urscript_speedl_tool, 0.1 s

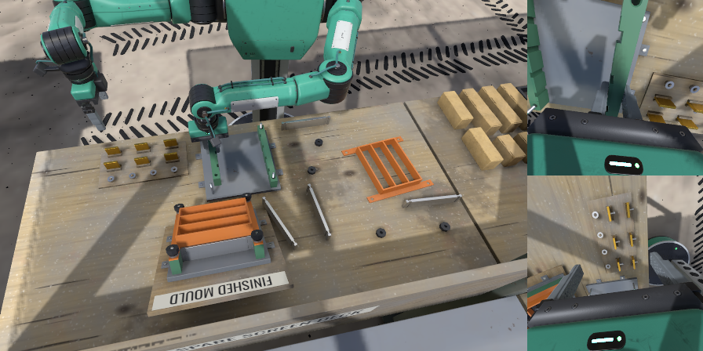R -445 676 645, 0 100 0, -19 0 98, 110. L -152 833 631, 1 100 0, -98 1 -19, 22. Base. Camera 953, 1 84 54, 100 -1 0

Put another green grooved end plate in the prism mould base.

speedl(in_tool([0.000, 0.000, 0.000, 0.00, 0.00, 0.00]), a=5) # right
rq_move(0) # right
speedl(in_tool([-0.019, 0.063, 0.012, 0.00, 0.00, 0.00]), a=5) # left
rq_move(255) # left
set_base([0.000, 0.000, 0.00])
